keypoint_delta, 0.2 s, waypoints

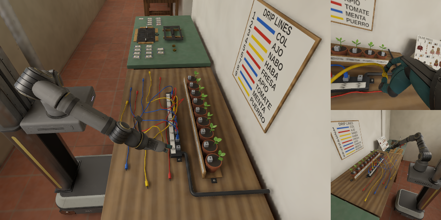R -8 662 450, 29 86 42, 88 -7 -47, 1, tips 14 29 89, 20 48 92, 6 38 53. Base. Camera 1613, 0 70 71, 100 0 0

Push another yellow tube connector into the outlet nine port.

R529523528523475529514477531t502510495i497490493m500500500 B500500500
